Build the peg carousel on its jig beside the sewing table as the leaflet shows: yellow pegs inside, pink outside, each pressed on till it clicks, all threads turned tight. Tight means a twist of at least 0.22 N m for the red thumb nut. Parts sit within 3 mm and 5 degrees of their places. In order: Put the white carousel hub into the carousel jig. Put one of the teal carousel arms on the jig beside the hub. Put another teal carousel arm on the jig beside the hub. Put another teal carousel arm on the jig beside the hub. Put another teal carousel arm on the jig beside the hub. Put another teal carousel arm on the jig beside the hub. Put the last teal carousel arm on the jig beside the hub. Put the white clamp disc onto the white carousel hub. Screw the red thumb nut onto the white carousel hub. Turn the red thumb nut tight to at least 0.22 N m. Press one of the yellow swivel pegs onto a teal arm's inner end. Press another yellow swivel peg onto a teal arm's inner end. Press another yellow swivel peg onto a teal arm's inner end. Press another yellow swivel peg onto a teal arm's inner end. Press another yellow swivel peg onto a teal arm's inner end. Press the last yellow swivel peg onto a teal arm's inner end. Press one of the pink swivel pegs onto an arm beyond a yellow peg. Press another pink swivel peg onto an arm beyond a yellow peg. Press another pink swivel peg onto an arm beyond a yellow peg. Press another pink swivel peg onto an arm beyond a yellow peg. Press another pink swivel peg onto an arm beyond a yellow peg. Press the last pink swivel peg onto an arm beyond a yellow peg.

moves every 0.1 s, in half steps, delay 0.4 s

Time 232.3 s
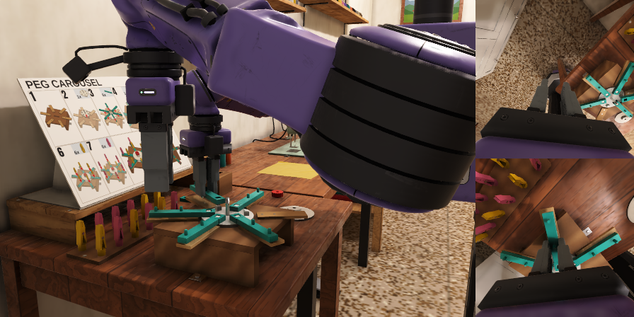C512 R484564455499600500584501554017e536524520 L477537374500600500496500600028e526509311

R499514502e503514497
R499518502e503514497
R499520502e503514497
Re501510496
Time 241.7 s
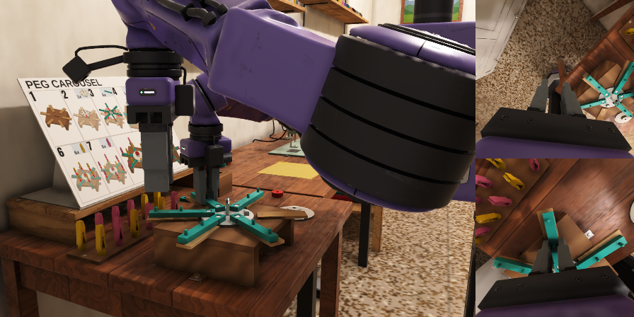C512 R484568455499600505585498553017e535525518 L477537374500600500496500600028e526509311

hold
R500496500
R500482500
R500466503500498500500
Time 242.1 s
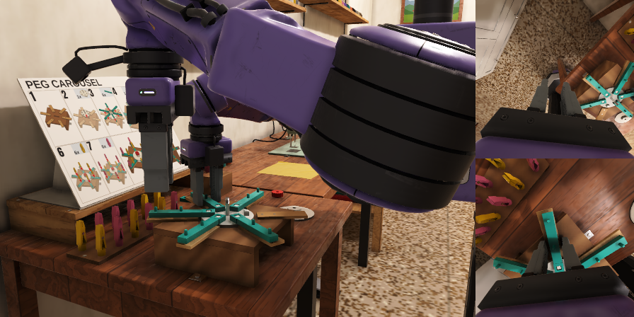C512 R484569455499600505585499553031e535525518 L477537374500600500496500600028e526509311

R500454516500494500500e498476511
R498454533498486499500
R496464563498480499500
R494478590498474499500e528504556
R494496608498470499500e540518567
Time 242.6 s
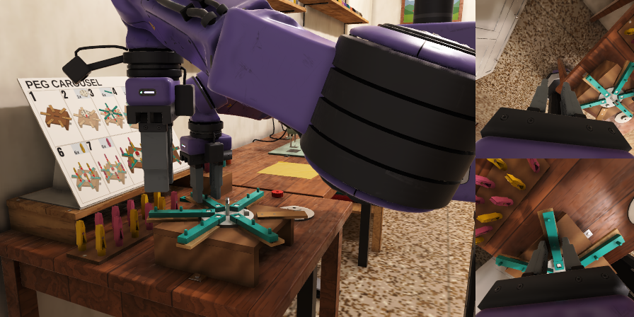C512 R484566455499600505585499553031e535524518 L477537374500600500496500600028e526509311

R493510618498468499500e546532563
R492526620498468499500e551542557
R491538617498466499500e553548549
R491550614498466499500e553550540
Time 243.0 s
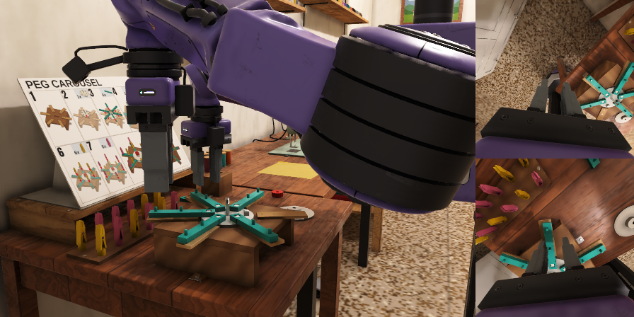C512 R483560464498600504579499562031e537521524 L477537374500600500496500600028e526509311

R494558611498468499500e551550533
R493562603498470499500e546548524
R495560591498472499500e541544517
R496556578498474499500e534530513
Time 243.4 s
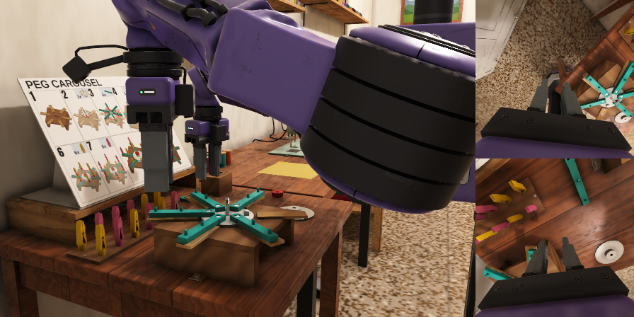C512 R482563484498600502565499576031e545528534 L477537374500600500496500600028e526509311

R498550567500478500500e525512517
R498544551500484500500
R497536537500490500500
R499524523500494500500
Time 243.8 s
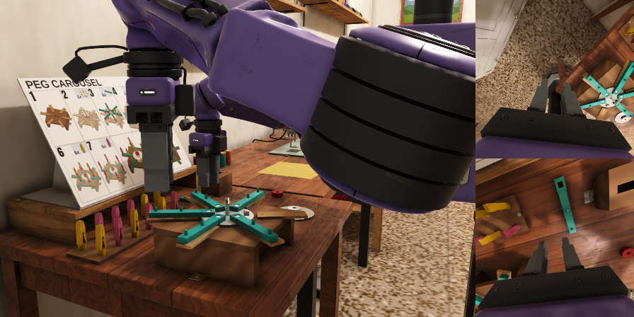C512 R480573501499600500550500586031e553536539 L477537374500600500496500600028e526509311

R499512510
hold
hold
hold
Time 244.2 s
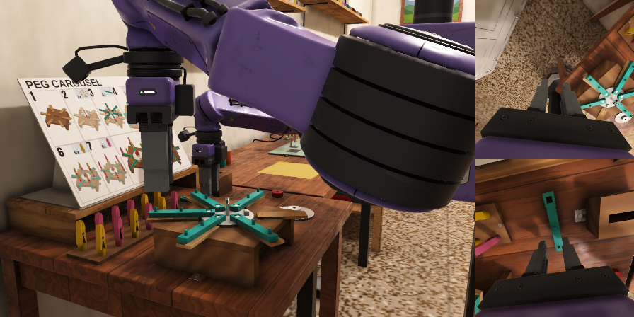C512 R480581511500600500541500591031e557538541 L477537374500600500496500600028e526509311

R500512500
R498526499
R498532499
R498528499
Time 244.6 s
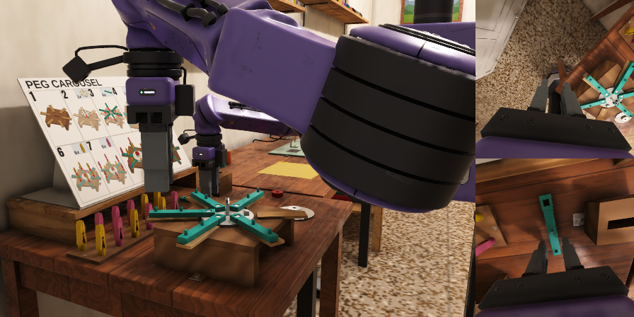C512 R480582512500600500540500592031e558539541 L477537374500600500496500600028e526509311

R500518500
R500510500500500500469
R500506500
hold
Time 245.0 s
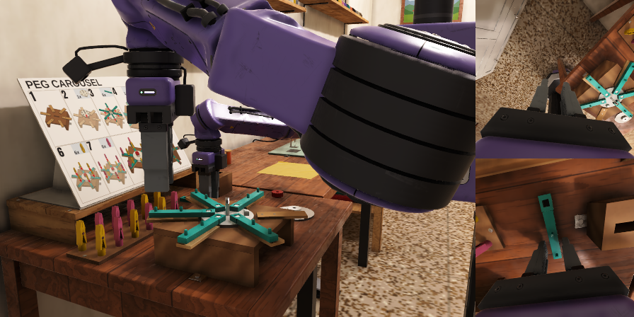C512 R480586512500600500540500592031e558540541 L477537374500600500496500600028e526509311

hold
hold
hold
R500502500
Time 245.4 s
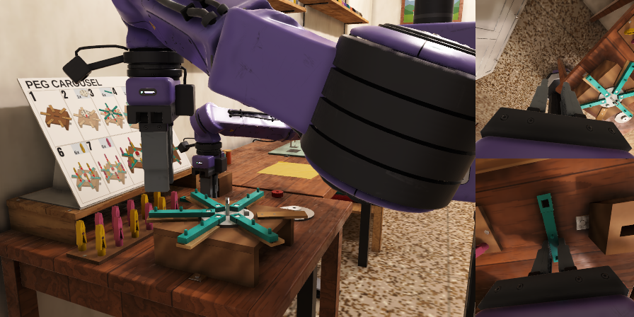C512 R480588512500600500540500592017e558541541 L477537374500600500496500600028e526509311

R500492500
R503476497500498500500e499496502
R514456478500494500500e498490506
R529440451500490500500e496482510
R544430425501484498500e494476510
R556428408501482498500
R561428399501480498500
R563430396500480497500
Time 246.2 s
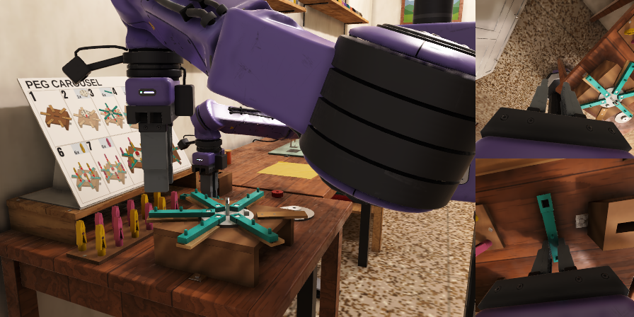C512 R480585511500600500539500592017e558540541 L477537374500600500496500600028e526509311

R563430393498480499500e468458494
R565432392498480499500e464456487
R567438389498480499500e459456477
R570446386500478497500e454456471
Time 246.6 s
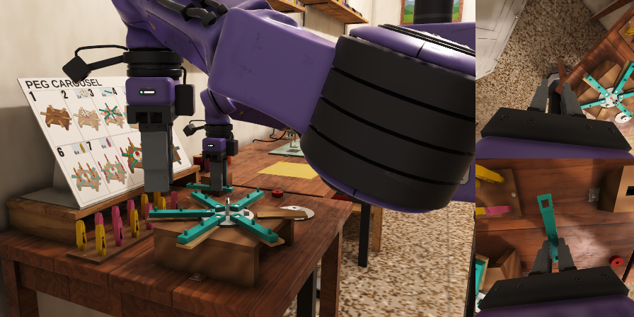C512 R488573497499600501530500596017e557535543 L477537374500600500496500600028e526509311

R571462384500480497500e452462461
R571480384500480497500e451476450
R567496389498482499500e455488442
R562508395500482500500e460504442
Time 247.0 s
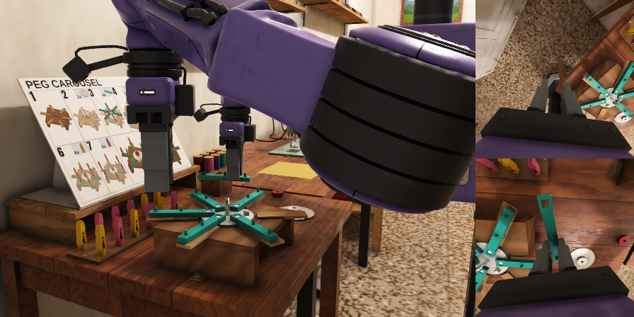C512 R499561479499600500518500598017e551528541 L477537374500600500496500600028e526509311

R557516407500484500500
R549520418500486500500
R542522430498488499500
R534522442497490500500
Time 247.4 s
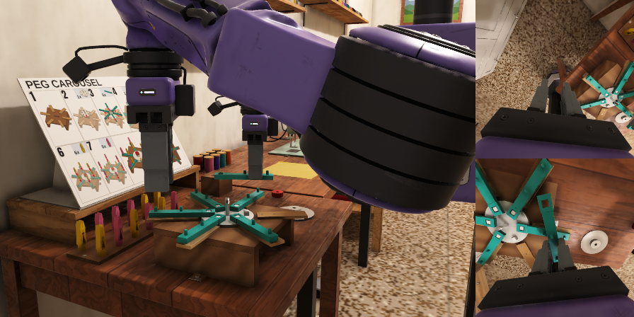C512 R509557462500600500508500600017e543523534 L477537374500600500496500600028e526509311

R527524457497492500500
R519524472
R512516484e501520487
hold
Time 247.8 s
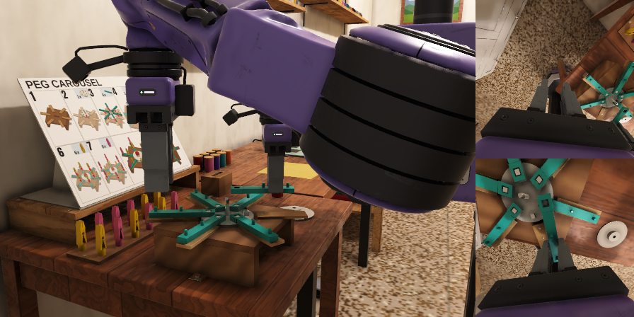C512 R519560445500600501498499600017e538524524 L477537374500600500496500600028e526509311

hold
R500500500
hold
hold
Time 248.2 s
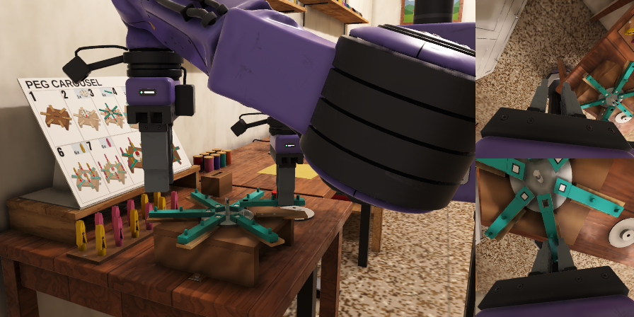C512 R523564439500600500494500600017e537527520 L477537374500600500496500600028e526509311

R499506502503500500500
R499512504504500501500
R499514504
R500514503
R500512500
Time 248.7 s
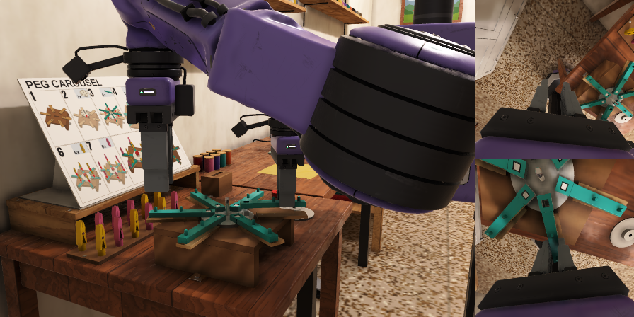C512 R523564438500600500494500600017e537528519 L477537374500600500496500600028e526509311

R500512500
R500510500
R500510500
R500508500
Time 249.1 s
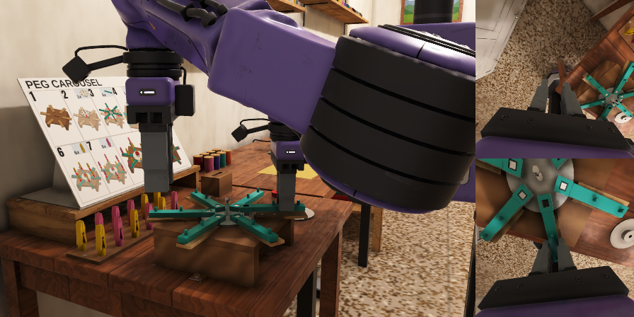C512 R523566439500600502494498600017e537528519 L477537374500600500496500600028e526509311

hold
hold
hold
R500502500500500500514
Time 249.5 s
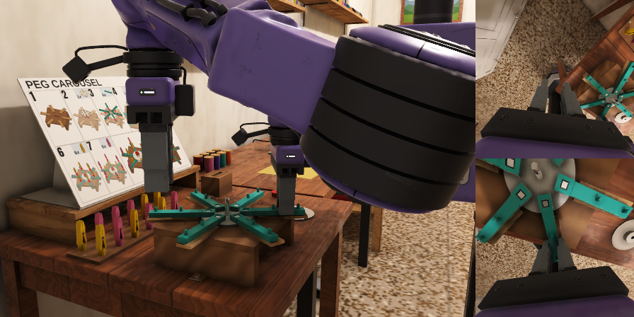C512 R523568439500600502494498600017e537530519 L477537374500600500496500600028e526509311

hold
R500502500
hold
R500490500
R500474500
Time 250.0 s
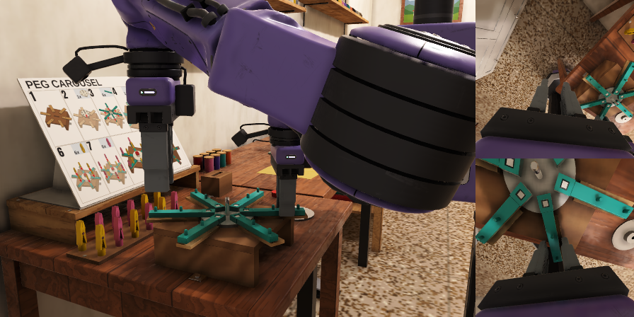C512 R523568439500600502494498600031e537530519 L477537374500600500496500600028e526509311

R502458510e493470508
R506452526500504500500e499462526
R511458557500506500500e517472554
R518470589500508500500e537478582
R524490613498510499519e563496602
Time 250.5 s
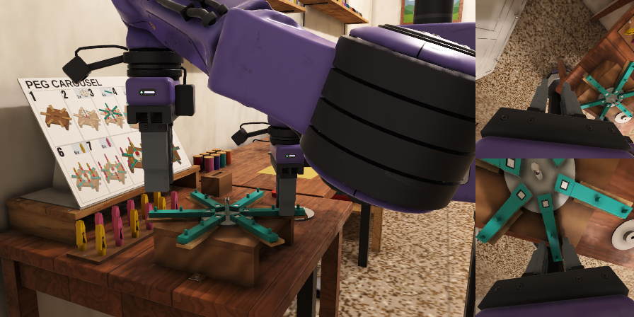C512 R523567439500600502494498600031e537529519 L477537374500600500496500600028e526509311

R525510627500512500500e584512610
R528530630501512498500e603528607
R526548629501512498500e619540598
R526558623501512498500e628544584
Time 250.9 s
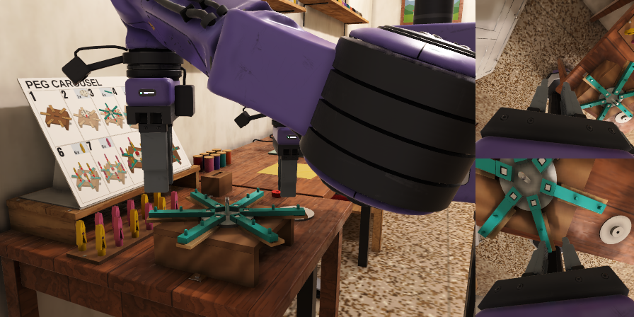C512 R524560446499600501497499600031e539524527 L477537374500600500496500600028e526509311

R524566616501512498500e633544570
R522566603501510498500
R521562589501508498500
R515556571500506500500
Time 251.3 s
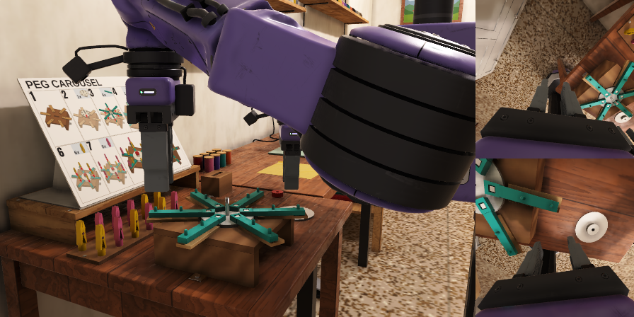C512 R528563468499600500504500600050e555528545 L477537374500600500496500600028e526509311

R512548553
R507536535502504501500
R504520520
hold
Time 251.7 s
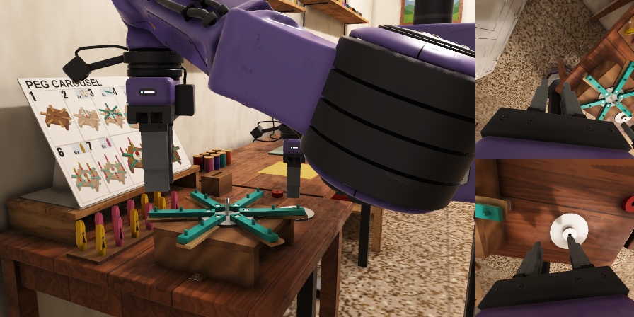C512 R532574486500600500510500600050e577534555 L477537374500600500496500600028e526509311

hold
hold
R501514498e505514494
R500526497498498499500
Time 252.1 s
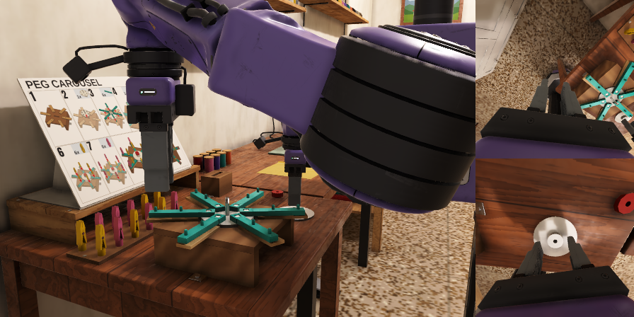C512 R534581493500600500512500599050e586535558 L477537374500600500496500600028e526509311

R500532497
R501528498
R501520498
R501510498500500500460
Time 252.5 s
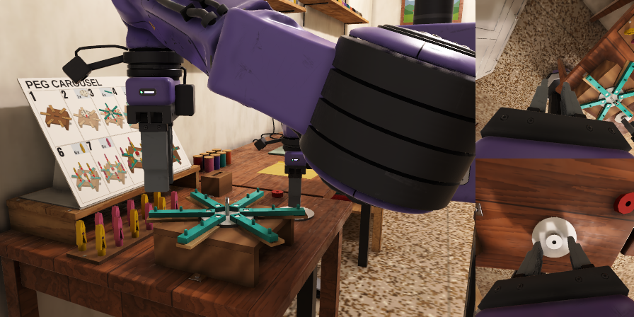C512 R534582493500600501513499599050e587536557 L477537374500600500496500600028e526509311

R500504500500500500460
R500502500500500500467
hold
hold
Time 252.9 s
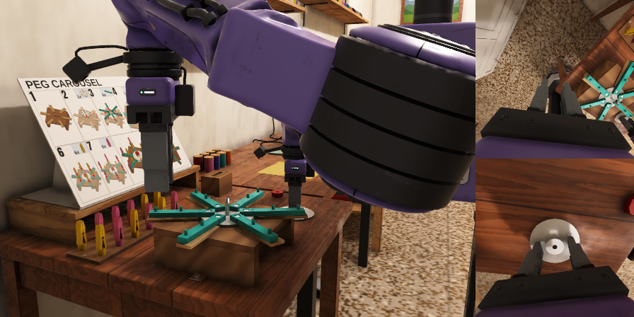C512 R534587493500600500512500599044e588538556 L477537374500600500496500600028e526509311

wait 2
R500490500
R498474499
R492448491500504500500
R486428480500508500500e450474499
R475408465500512500500e424464493
R468396454500514500500e405452487
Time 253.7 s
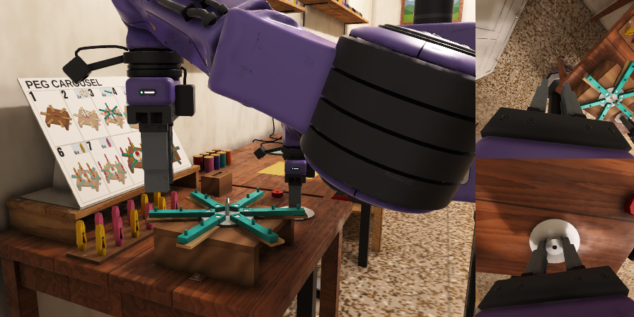C512 R534586493500600500512500599033e588538556 L477537374500600500496500600028e526509311

R461392445500514500500e392438478
R456398435500514500500e387432466
R448414423500514500500e386434451
R441430412500514500500e388440437
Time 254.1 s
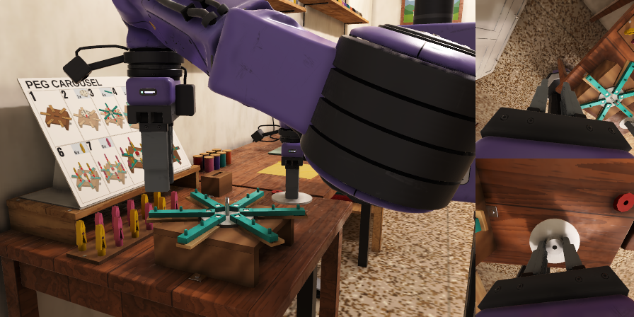C512 R531574489500600500517500599033e581534557 L477537374500600500496500600028e526509311

R436452402500516500500e394454424
R432468396500516500500e403466416
R430484394499516502500e414480407
R430494397499514502500e427492405
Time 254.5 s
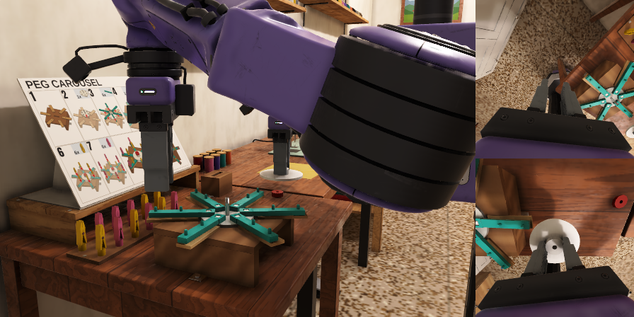C512 R523557478500600500525500597033e562523552 L477537374500600500496500600028e526509311

R435500404499512502500
R438502412499512502500
R446506422497510503500
R452510430497510503500e471508430
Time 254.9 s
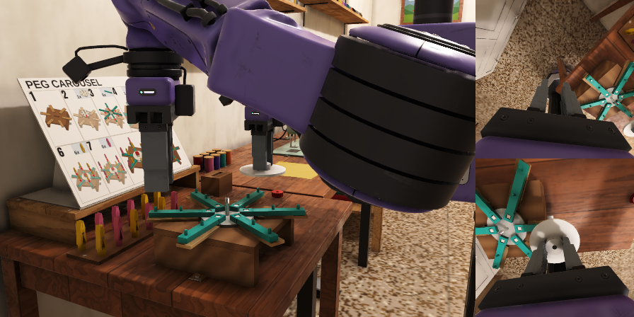C512 R512552460501600501534499594033e545516538 L477537374500600500496500600028e526509311

R460514442499508502500e479514439
R467518453499508502500
R473522466
R483524477
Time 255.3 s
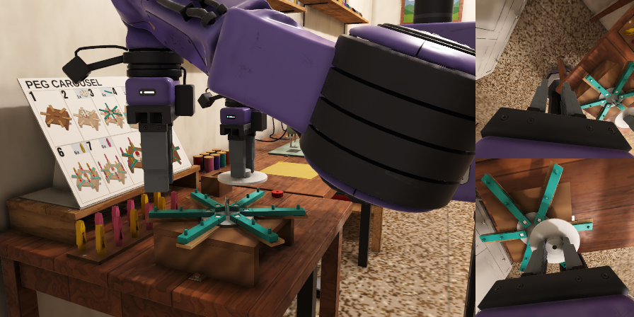C512 R502552447501600501539499592033e535514522 L477537374500600500496500600028e526509311

R491518489
hold
hold
hold
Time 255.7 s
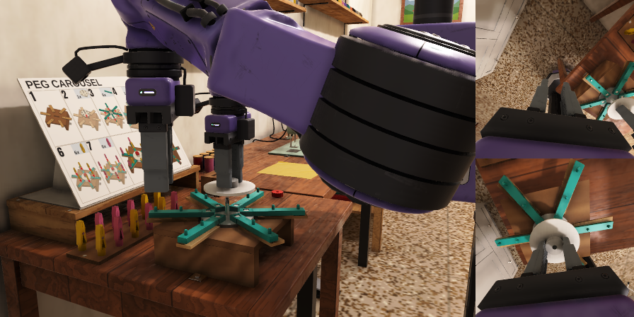C512 R496555438501600501544499590033e531516512 L477537374500600500496500600028e526509311

R502504501
R502508501498500499500
R502512501
R500512500
R500514500
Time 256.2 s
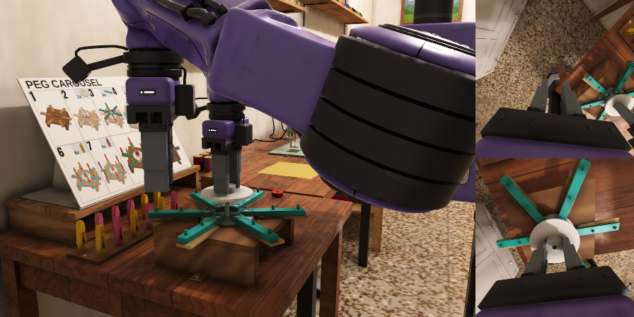C512 R495557437500600500544500590033e531517511 L477537374500600500496500600028e526509311

R500514500
hold
R500506500
hold
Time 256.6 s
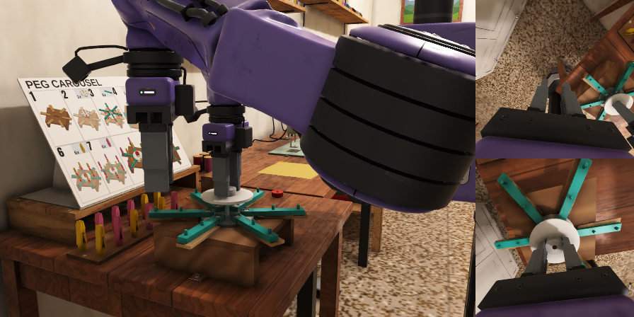C512 R495558437501600500544500590033e532519511 L477537374500600500496500600028e526509311

hold
hold
R502510501
R502520501e504522498
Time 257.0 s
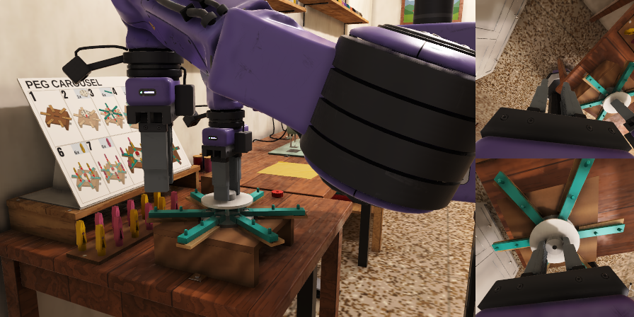C512 R495560437501600499544500590033e532520511 L477537374500600500496500600028e526509311

R502524501
R500520500
R500514500
R500510500
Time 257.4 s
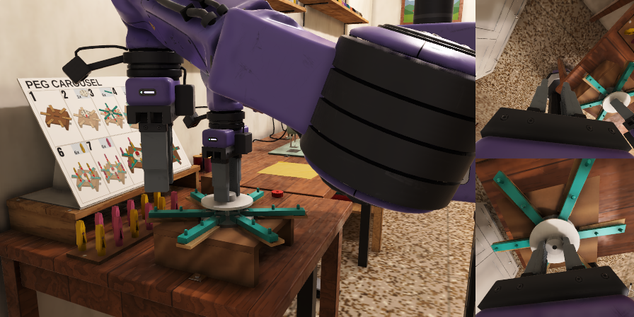C512 R495561437501600499544500590033e532520511 L477537374500600500496500600028e526509311

hold
R500502500500500500517
hold
hold
